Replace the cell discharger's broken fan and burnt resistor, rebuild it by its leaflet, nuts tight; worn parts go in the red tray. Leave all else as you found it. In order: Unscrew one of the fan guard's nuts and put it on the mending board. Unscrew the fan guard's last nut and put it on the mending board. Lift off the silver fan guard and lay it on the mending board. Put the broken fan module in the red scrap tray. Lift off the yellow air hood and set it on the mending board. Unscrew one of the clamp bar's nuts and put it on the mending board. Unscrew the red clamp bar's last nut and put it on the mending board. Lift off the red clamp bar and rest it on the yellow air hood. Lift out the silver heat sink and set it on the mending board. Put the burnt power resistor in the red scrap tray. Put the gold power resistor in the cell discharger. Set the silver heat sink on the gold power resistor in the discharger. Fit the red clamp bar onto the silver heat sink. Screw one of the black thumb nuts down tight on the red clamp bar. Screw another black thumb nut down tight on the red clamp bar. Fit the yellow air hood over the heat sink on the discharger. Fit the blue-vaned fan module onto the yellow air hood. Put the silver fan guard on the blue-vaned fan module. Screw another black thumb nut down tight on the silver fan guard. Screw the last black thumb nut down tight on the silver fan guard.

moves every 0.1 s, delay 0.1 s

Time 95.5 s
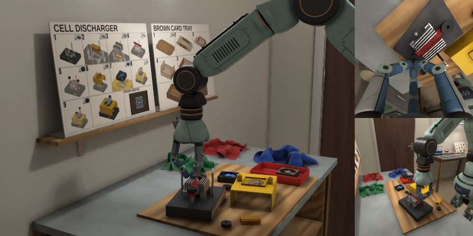C511 R508593524500600499600500492004t500487645i508504645m492504645e577485497

R500515500
R501513500
R500512500
R500507500
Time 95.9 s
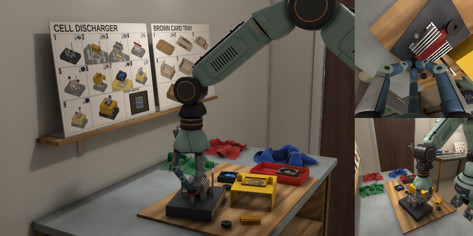C511 R508599524500600500600500492010t500487647i511506646m489506646e575488498

hold
Ri501501501m500501501
Rt500501499
R499507500500496500500i501502501
R499508500500475500500
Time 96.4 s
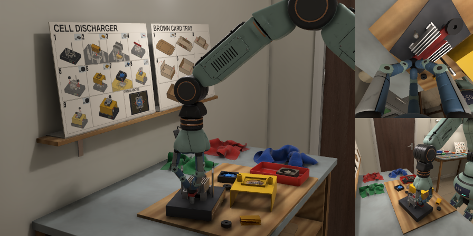C511 R508599524500600500600500492009t500487647i511506646m489506646e575488498

R499509500500453500500i501502502m500502502
R500509500500443500500
R500509500500440500500t500503499i497498499m504499499
R500508500499440500500t500508496i491495495m509496495
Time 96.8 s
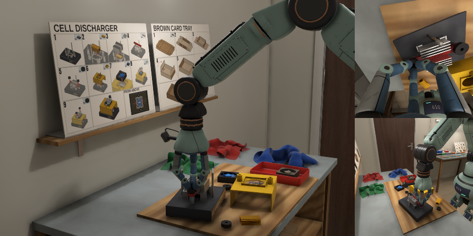C511 R508599524500600500588500547009t500487646i511506646m489505646e575488498

R499507500499439500500t500511494i487493492m514494492
R500506500499440500500t500510495i490494494m511495494
R501503502500440500500i492496495
R501503503500440500500t500509496i491495495m509496495
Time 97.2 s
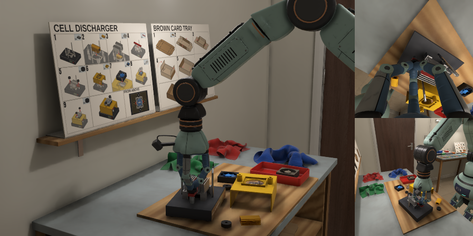C511 R508599523500600500508500600000t500490644i506503643m494502643e575488498

R500503502500441500500
R500503502500441500500t500496503i506504504m495505504
R499503503500440501500
R499503502500439501500t500495503i505504503
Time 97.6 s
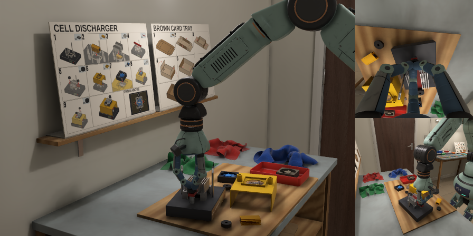C511 R508599524500600500428500570001t500490645i507503644m493502644e575488498

R500504501500440500500t500496502i504504503m496504503
R500505501500440500500t500496502i504504503m495505503
R500505501500441500500t500495502i505504503m494505503
R499505501500440500500i506505503m494506503
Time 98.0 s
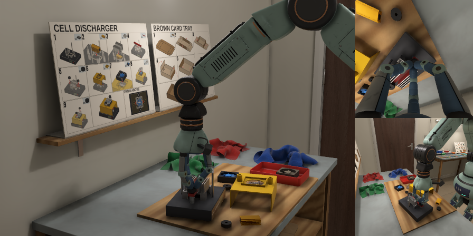C511 R508599524500600500401500488003t500489646i508504645m492503645e575488498

R499505500500439500500i507505504m493506504
R499505500500440500500t500495502m493507504
R500505500500441500500i507505504m493507504
R500505500499439500500t500496502i508505504m492507504
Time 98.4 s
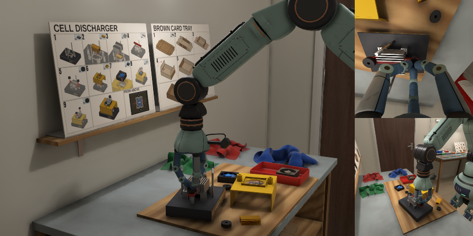C511 R508599524500600500446500416007t500486647i508506645m491504645e575488498

R500505499499439500500
R500505499500440500500t500502500i509504505m492507505
R499505499500440501500t500503499i510503505m493508505
R499506499500440500500t500503498i509502504
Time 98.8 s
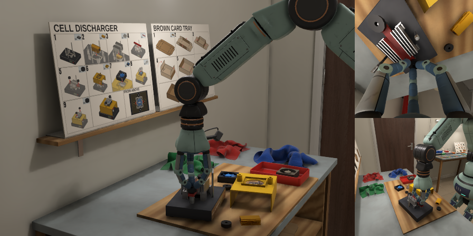C511 R508598524500600500532500405012t500484648i510508646m488505646e575488498

R500506499500444500500m495507504
R500502499500464500500t500501499i509501503
R500498500500491500500
R500497500500521500500i506500502m495507503
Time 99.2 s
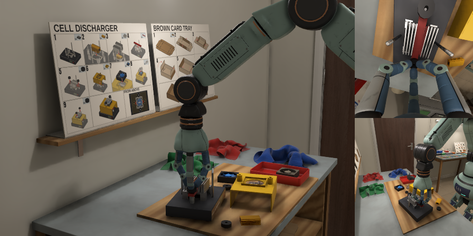C511 R508598524500600500582500443014t500487647i515508649m488507648e576488498

R500498500500544500500i496498498m497504501
R500499500500554499500i493498497m503496497
R500500500500556499500m504494497
R500500500500557500500m504495498
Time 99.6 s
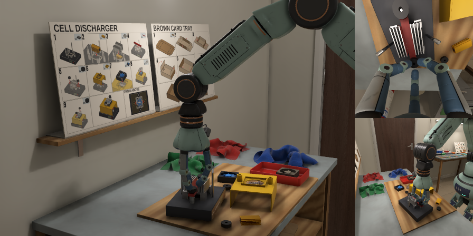C511 R508597524500600500532500405015t500487646i514507647m486510648e576487498

R500500500500557500500
R500500500500556499500
R500500500500556499500m501499499
R500500500501555500500
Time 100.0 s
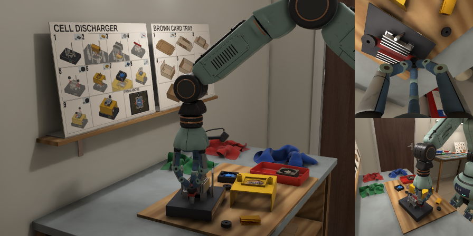C511 R508597524500600500450500413011t500487646i512507647m488507647e576487498

R500500500501556500500
R500500500500557500500
R500501500500555500500
R500501500500556499500
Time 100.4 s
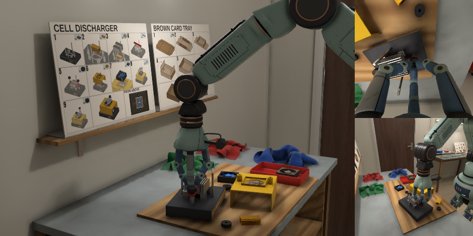C511 R508597524500600500405500469010t500487646i512507646m489506646e576487498

R500500500500557499500
R500500500500556500500
R500500500500557500500
R500500500500556500500
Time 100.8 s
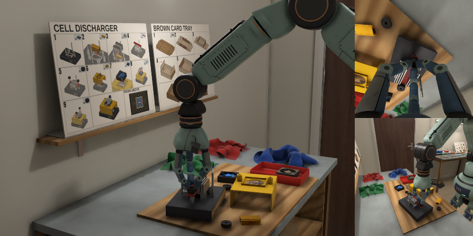C511 R508597524500600500414500550010t500487646i512507646m489506646e576487498

R500500500500556500500
R500500500500557500500
R500500500501556499500
R500500500501555499500
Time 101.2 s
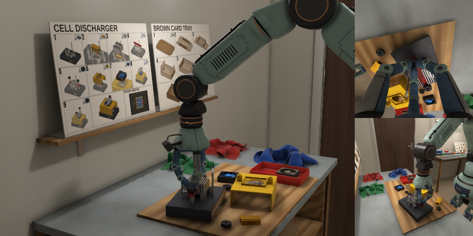C511 R508597524500600499480500598010t500487646i512507646m489506646e576487498

R500500500500557500500
R500500500500557500500
R500500500500556500500
R500500500501555500500
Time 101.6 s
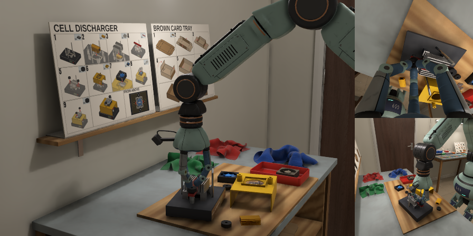C511 R508597524500600500560500580010t500487646i512507646m489506646e576487498

R500501500501552499500
R500505499500532500500
R500509500500512500500
R501507500
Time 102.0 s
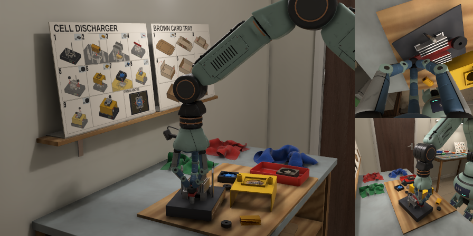C511 R508598524500600500597500522010t500487646i511507646m489506646e575488498

Ri500500501m500501501
hold
hold
R500506500499477500500
R500506500499453500500i500502502m499502502
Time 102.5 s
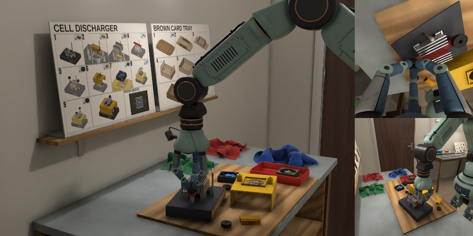C511 R508598524500600500597500525009t500487646i511506646m489505646e575488498

R500506500500443500500m499503502
R500506499500442500500
R500507499499442500500m500504502
R500507500499442500500m499505502
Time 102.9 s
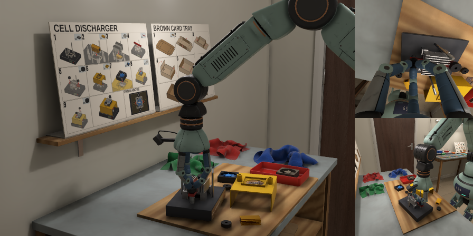C511 R508598524500600501557500582009t500487646i510507646m489504646e575488498

R500507500499443500500i502501502
R500507500499443499500m499506502
R500507500499441499500
R501507500499443500500
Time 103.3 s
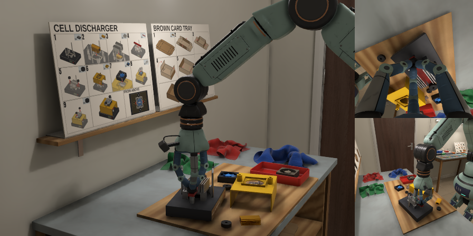C511 R507598524500600500467500594009t500487646i510506646m489505646e575488498

R501507500499442500500i503501502m499507502
R501507500500442499500
R500507500500442499500
R501507500500443499500m498506502
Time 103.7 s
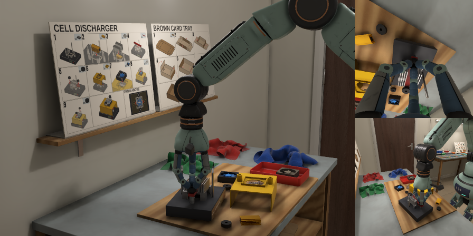C511 R508598524499600500408499538009t500487646i510507646m490506646e575488498

R501507501500442500500i503501502
R500507501499442499500m497506502
R500507501500443499500i504500502m497505502
R500507500500442500500
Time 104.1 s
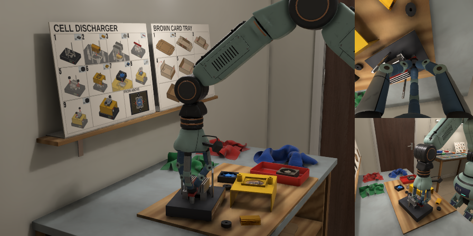C511 R508598524500600499410499457009t500487646i511507647m490507646e575488498

R501507500500442500500m496504502
R501507501500443499500
R500507501500442499500
R500507500500442500500m496503503
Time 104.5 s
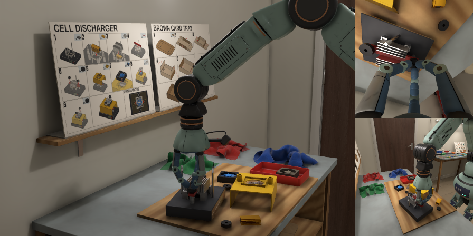C511 R508598524500600499472499404010t500487646i510507646m490508646e575488498

R500507500500442501500m495503503
R500507500500443500500
R500507501500443500500i505500502
R500506501500447500500m495503503
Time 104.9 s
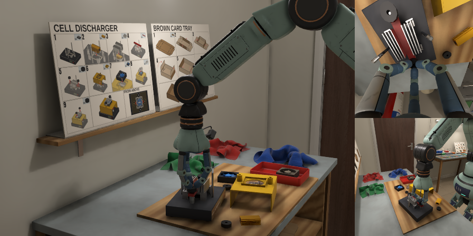C511 R508598524500600499545499411009t500487646i510507646m490507646e575488498

R500502500500467500500
R500497500500491500500i505499502m494503503
R500497500501520500500
R500498500501543500500i499500500m498500500
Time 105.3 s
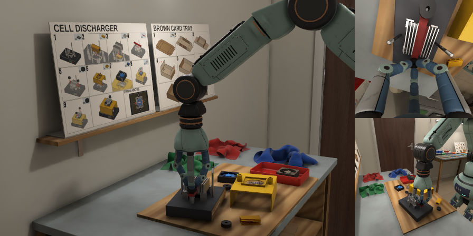C511 R508598524500600499581499441013t500487646i514507648m487509648e575488498

R500499500500553500500i497500499m503497498
R500500500500556500500
R500501500500557500500m503498498
R500500500500556499500m502499499
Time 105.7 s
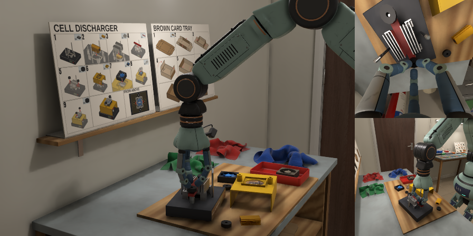C511 R508597524500600500511500401012t500487646i512506647m487507647e576487498

R500500500500556499500i499500499
R500500500500556500500
R500500500500556500500
R500500501500556499500
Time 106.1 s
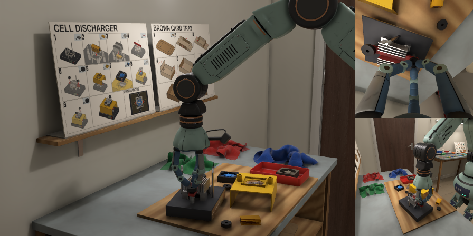C511 R508597524500600500441500419010t500487646i511506647m489507647e576487498

R500501500500556499500
R500501500501556499500
R500500500501556500500
R500500500500557500500
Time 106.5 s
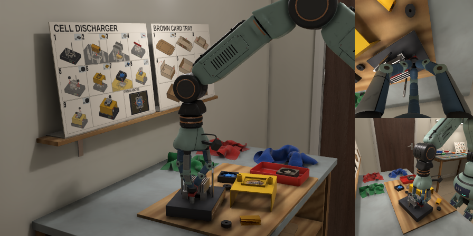C511 R508597524500600500400500500010t500487646i511506646m489507647e576487497

R500500500500556500500
R500500500500557500500
R500500500500556500500
R500500500500556500500
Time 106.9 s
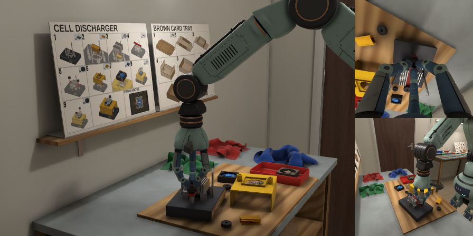C511 R508597524500600500433500574010t500487646i511506646m489507647e576487498

R500500500500557499500
R500500500500556499500
R500500500501556500500
R500500500501555500500
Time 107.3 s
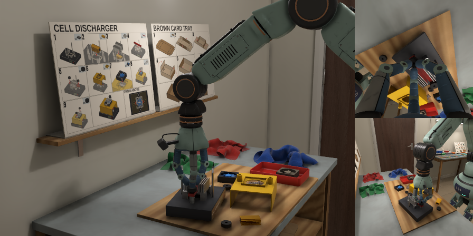C511 R508597524500600500511500599010t500487646i511506646m489507647e576487498

R500500500500556500500
R500500500500557500500
R500500500500556500500
R500501500500553499500
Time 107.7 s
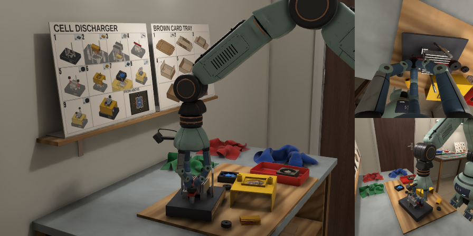C511 R508597524500600500581500558010t500487646i511506646m489507647e576487498

R500505500500533499500
R500509500501511500500
R500507500
R500506500500500500500
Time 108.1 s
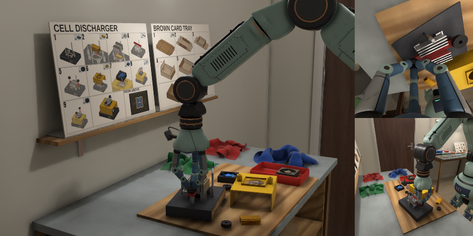C511 R508598524500600500598500522010t500487646i511506646m489507646e575488498

R500506500i500501501
hold
R500506500500496500500
R500506500500476500500m500501501
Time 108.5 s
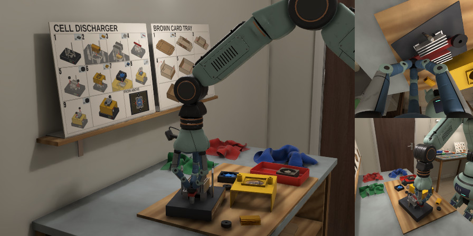C511 R508598524500600500598500522009t500487646i511505646m489506646e575488498

R499507500499455500500i501502502m500501502
R499506500499444500500i501502502
R500507500500444500500m500502502
R500507500500443500500
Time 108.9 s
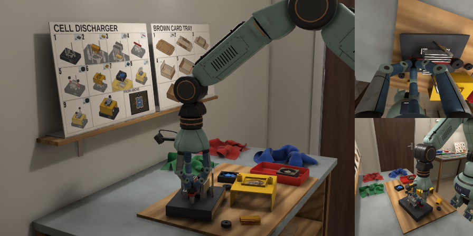C511 R508598524500600500566500575009t500487646i510506646m489505646e575488498

R500507499499441500500i502502502
R500507500499443500500m499503502
R500507500499442500500
R500507500499442500500m499504502
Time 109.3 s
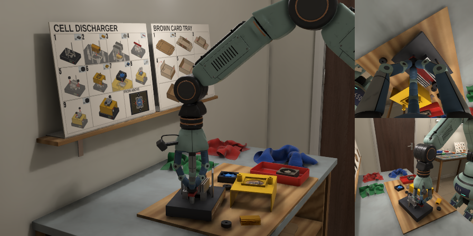C511 R508598524499600500476500597009t500487647i511506646m489505646e575488498

R500507500499443500500i502502502
R500507499499442499500m499505502
R501507499500442499500i503503502m498505502
R501507500500443500500m498505502
